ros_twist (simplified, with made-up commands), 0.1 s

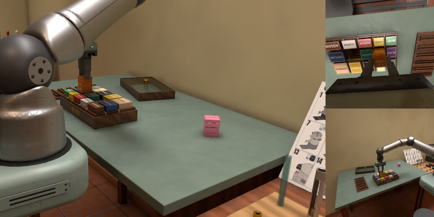R 377 510 136, 0 0 -100, -4 100 0, 35. Base. Camera -112 -650 411, 56 77 -31, 81 -58 4

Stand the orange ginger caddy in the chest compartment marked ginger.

twist: {linear: {x: -0.001, y: -0.004, z: -0.072}, angular: {x: 0.00, y: 0.00, z: 0.00}}
gripper: {position: 0.000}
cmd_vel: {linear: {x: 0.000, y: 0.000}, angular: {z: 0.00}}
